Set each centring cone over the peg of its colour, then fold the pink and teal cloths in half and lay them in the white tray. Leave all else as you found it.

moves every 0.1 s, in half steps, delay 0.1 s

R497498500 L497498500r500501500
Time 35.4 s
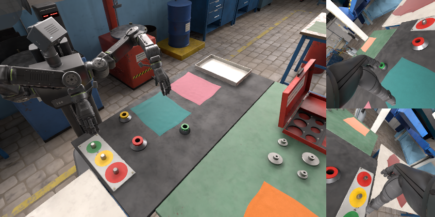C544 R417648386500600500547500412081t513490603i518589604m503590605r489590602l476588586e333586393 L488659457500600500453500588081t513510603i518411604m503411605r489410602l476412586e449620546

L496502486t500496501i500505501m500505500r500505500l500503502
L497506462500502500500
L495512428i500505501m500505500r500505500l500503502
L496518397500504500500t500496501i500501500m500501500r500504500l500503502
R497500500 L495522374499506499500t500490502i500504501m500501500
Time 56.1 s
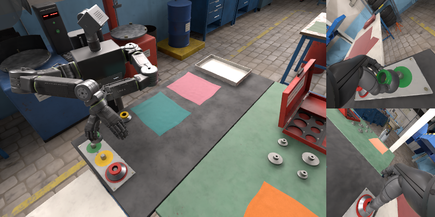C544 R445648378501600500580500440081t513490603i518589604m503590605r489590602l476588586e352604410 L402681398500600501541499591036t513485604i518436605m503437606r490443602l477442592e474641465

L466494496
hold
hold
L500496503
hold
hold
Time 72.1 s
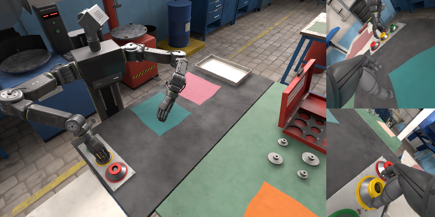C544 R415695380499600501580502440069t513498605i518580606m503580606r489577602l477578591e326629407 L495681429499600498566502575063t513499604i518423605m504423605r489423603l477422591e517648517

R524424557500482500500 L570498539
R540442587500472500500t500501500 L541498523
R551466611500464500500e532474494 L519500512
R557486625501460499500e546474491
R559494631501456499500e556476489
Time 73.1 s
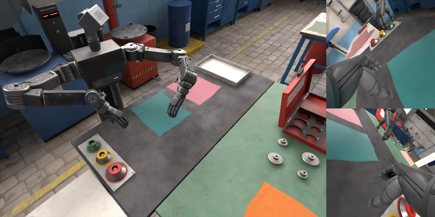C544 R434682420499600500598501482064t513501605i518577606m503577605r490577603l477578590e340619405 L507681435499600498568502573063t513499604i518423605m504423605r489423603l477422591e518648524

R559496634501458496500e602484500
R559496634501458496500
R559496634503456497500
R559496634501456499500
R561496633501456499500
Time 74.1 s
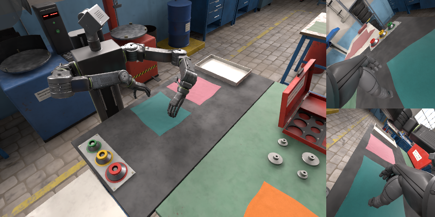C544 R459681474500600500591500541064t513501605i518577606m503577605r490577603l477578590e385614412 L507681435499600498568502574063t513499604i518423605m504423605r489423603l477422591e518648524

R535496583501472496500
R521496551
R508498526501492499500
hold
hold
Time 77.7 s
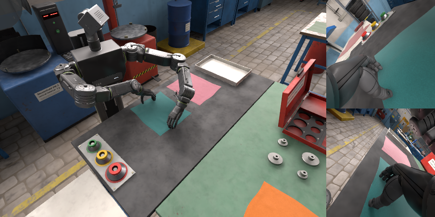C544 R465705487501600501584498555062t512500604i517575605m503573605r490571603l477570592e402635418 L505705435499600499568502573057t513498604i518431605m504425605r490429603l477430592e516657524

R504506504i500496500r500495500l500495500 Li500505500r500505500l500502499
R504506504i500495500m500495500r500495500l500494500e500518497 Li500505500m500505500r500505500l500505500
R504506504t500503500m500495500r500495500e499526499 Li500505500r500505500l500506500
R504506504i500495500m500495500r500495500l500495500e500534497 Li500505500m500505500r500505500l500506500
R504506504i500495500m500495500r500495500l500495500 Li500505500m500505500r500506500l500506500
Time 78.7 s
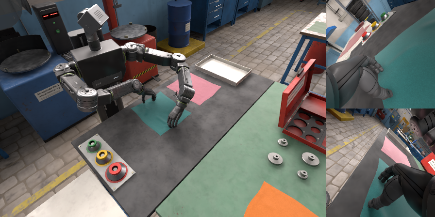C544 R467705489502600501584498555054t512498604i517566605m503564605r490556603l477556592e403641418 L505705434498600498568502573051t513498604i518435606m504432605r490444603l477443592e516657524

R504504504i500495500m500495500r500494500l500495500e499522499 Lm500505500r500506500l500505500
R504504504i500495500m500495500r500494500l500495500e500516500 Lm500505500r500506500l500505500
R503504503i500495500m500495500r500494499l500495500e500514500 Lr500506499l500505500
R503504503i500495500m500495500r500494499l500495500e502520504 L499502501t500490500i500503500m500502499r500491499l500491500
R503504503i500495500m500495500r500494500l500495500e500526503 Lt501482499i500506499m500504499
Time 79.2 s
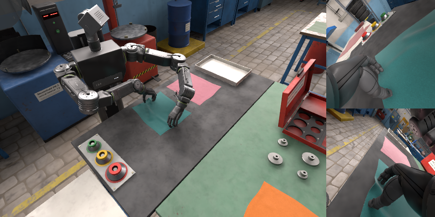C544 R468705489502600501584498555048t512499604i517561605m503558605r490547602l477548592e403644419 L505705434498600498568502573048t513497604i518437605m503434605r490453602l477451592e516657524

R504504504i500495500m500495500l500495500e500526503 Lt501476498i499510499m500506499
Ri500495500m500495500r500495500l500495500e499526501 Lt501477497i499510498m500507499r500498500l500499500
R500504503i500495500m500495500r500495500l500495500e499526501 Lt501479497i500508499m500507499r500503500l500503500
R503504503i500495500m500495500e500530506 Lt501485497i500508499m500508499r500506500l500507500
R503504503i500494500m500494500e499530504 Lt501491498i500507499m500507499r500507500l500507500
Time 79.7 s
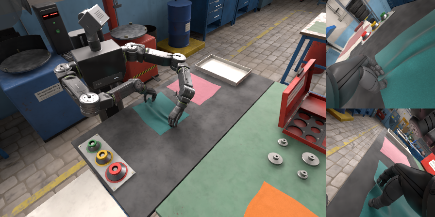C544 R470705490502600501584498555041t512500604i517555606m503552606r490540603l476541592e403649419 L505705435499600499568502573013t514471602i517450603m503442604r490444602l477443592e516657524

R502504504i500494500m500494500e499528504 Lt500494498i500506499m500508499r500507500l500506500
R500504503i500493500m500494500e499528504 Lt500495499i500505499m500506500r500506500l500505500
Ri500493499m500494499e497526503 Lt500494498i500506499m500505500r500505500l500504500
Ri500492499m500493499e494526500 Lm500505500l500504500
Ri500495499m500493499 Lt500492497i500507498m500506499r500503500l500504500
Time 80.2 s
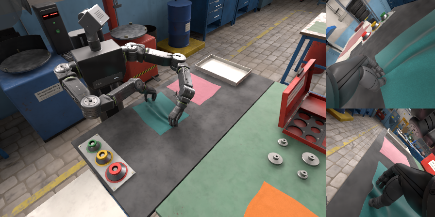C544 R471705491502600501584498555033t512501604i517549606m503545606r490538603l477539592e403654420 L505705435498600498568502573002t514467601i518455604m503450604r489453602l477451592e516657524

Ri500496499m500495500 Lt501491497i499508498m500505499r500503500l500504500
Rt500508501i500493498m501499500 Lm500504499r500503500
Rt501516500i500489496m501499498 Lt501490497i499509497m500503499r500503500l500503500
Rt501523498i499484494m501497497 Lt501489496i500510496m500504499r500503500l500503500
Rt502524496i498482493m500493497
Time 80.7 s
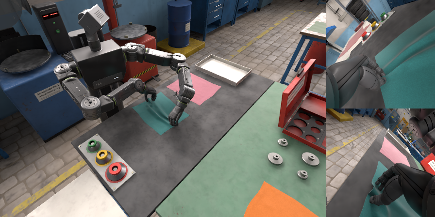C544 R470705491502600501584498554022t512508605i518543605m504539604r490538603l477539592e402656420 L505705435498600499568502573000t513467602i517456605m503455603r489458602l476456592e516657524

Rt502523496i499489496m500494499 Lr500502500
Rt502518497 Lt501488495m501503499
Rt502517496i499496498 Li498510496r500501500l500501500
hold
Lm500503499
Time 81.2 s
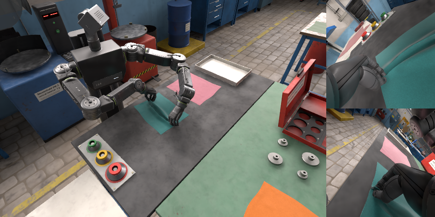C544 R470705491501600501584498555000t513521603i517533602m504533603r490538603l477539592e402656420 L505705435498600499568502573000t514467602i518456605m504456604r489460602l476458592e516657524

Rt502516496 Lt501487495r500501500
Li500511496m500504499
hold
Rt502516496 Lr500501500l500501500
Lt501486495i498511496m500504498
Li498511496
hold
R500500500 L500500500t502485494i500512495m500505498
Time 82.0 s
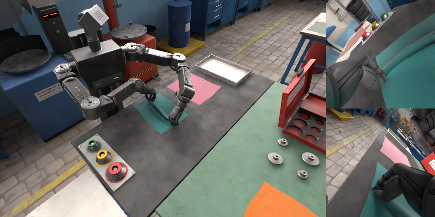C544 R470705491501600501584498555000t513522604i517533602m503534603r490538603l477539592e402656420 L505705435498600499568502573000t513468603i517457606m503457604r489462602l476460592e516657524

R500490500 L500490500
R499478501 L500480500
R499466501 L497466500t501485494
R496454502 L496454502t501485494
R496440502e501472496 L496438502
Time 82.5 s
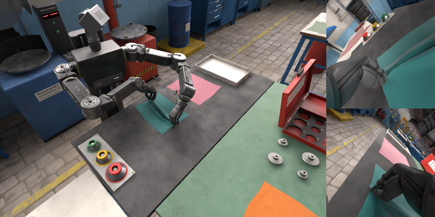C544 R471702491502600501584498555000t513523604i518534602m503534603r490538603l477539592e403654420 L505702435498600499568502573000t514467603i520458605m503458604r489462602l476460592e517656524

R496428502e503468497 L497428500
R499428501 L497428500
R499440501 L497440500
R497462500 L497460500
R497482500
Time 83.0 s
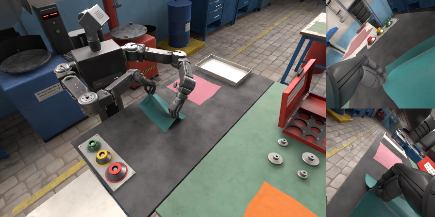C544 R470689491502600501584498555000t513523604i518534602m503534604r490538603l477539592e403648419 L505689435499600499568502573000t514467603i520458606m503458604r489462602l476460592e517651524

hold
hold
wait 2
R496476502 L497476500
R496452499e500454497 L496452499e501480493
R487422491500504500500e490426491 L487422491500502500500e500464482
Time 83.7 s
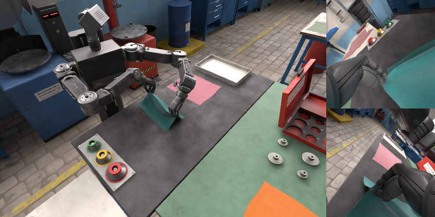C544 R470686491501600501584498555000t513523604i518534602m503534604r490538603l477539592e403644419 L505686434498600499568502573000t514467603i520458606m503458604r489462602l476460592e517650523

R473410476500508500500e474420482 L475412477500504500500e497448465
R451424453500512500500 L452424454500506500500e491454444
R430448431500514500500 L434448433500508500500e485464424
R418472415500516500500 L419470416500508500500
R412484410500516500500 L413482411500508500500
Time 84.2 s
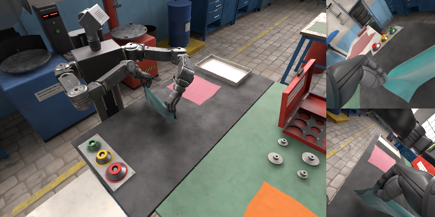C544 R464672485502600501587498550000t513523604i518534602m503534604r490538603l477539592e396634414 L499672429498600499570502571000t514467603i520458606m503458604r489462602l476460592e516642516

R412488410500516500500 L413486411499508499500
R410490411500516503500 L412490412499508499500t501485494
R410492411500518503500 L413490414499508499500
R413492414500516503500 L416490416499508499500e443486405
R424494426499514501500 L430490429497506500500
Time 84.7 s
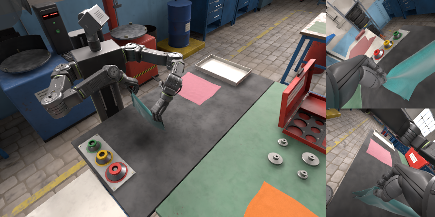C544 R445669464502600501592497538000t513523604i518534602m503535604r490538603l477539592e367634402 L481669408498600499575502566000t514467603i520458606m503458604r489462602l476460592e506640493

R440494444499510501500 L445492445497504500500
R464496468 L466494469
R484498485
hold
hold
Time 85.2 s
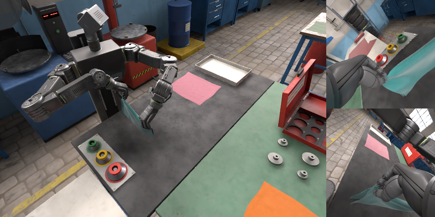C544 R436668455502600501594498533000t513523604i518534602m503535604r490538603l477539592e355635401 L471668399498600499577502564000t514467603i520458606m503458604r489462602l476460592e501638485

R499500501500502500500
L499500501
hold
hold
hold
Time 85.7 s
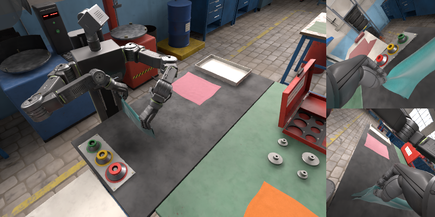C544 R436668455502600501595498532000t513523604i518534602m503535604r490538603l477539592e354635401 L471668399498600498577502564000t514467603i520458606m503458604r489462602l476460592e501638485

hold
R502500504 L501498501
hold
hold
hold
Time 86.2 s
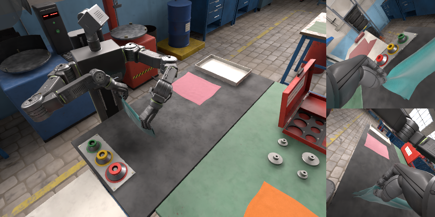C544 R436669455502600501595498532000t512523604i518534602m503535604r490538603l477539592e355635401 L472668399498600498577502564000t514466603i520458606m503458604r489462602l476460592e501638485

R497498503
hold
hold
hold
hold
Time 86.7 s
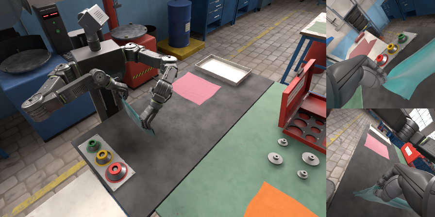C544 R436668455502600501595498532000t512523604i518534602m503535604r490538603l477539592e355635401 L472668399498600498577502564000t514466603i520458606m503458604r489462602l476460592e501638485

hold
hold
hold
hold
hold
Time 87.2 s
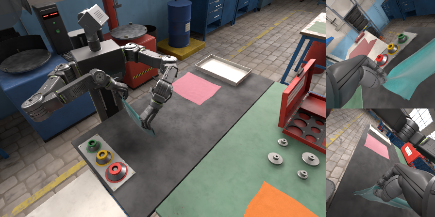C544 R436668455502600501595498532000t512523604i518534602m503535604r490538603l477539592e355635401 L472668399498600498577502564000t514466603i520458606m503458604r489462602l476460592e501638485

hold
hold
hold
hold
hold
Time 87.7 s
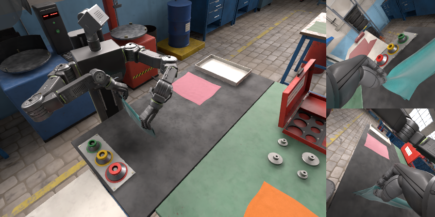C544 R436668455502600501595498532000t512523604i518534602m503535604r490538603l477539592e355635401 L472668399498600498577502564000t514466603i520458606m503458604r489462602l476460592e501638485

hold
hold
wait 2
B500504501
B499511502
B498519504
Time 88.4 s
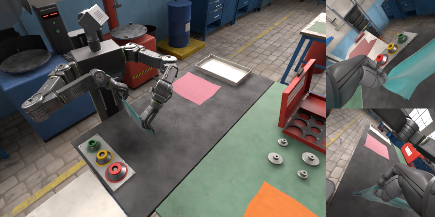C544 R436668455502600501595498532000t512523604i518534602m503535604r490538603l477539592e355635401 L472668399498600499576502564000t514466603i520458606m503458604r489462602l476460592e501638486

B498527505
B498535507
B497542508
B496548510
B495553511
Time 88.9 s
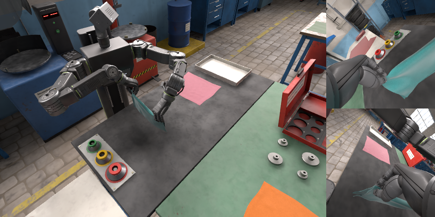C544 R451669466502600501594498535000t512523604i518534602m503535604r490538603l477539592e370635409 L489668412498600499575502566000t514466603i520458606m503458604r489462602l476460592e514638497

L500498506 B495559512
B495564512
B495568513
B494571514
B493574515
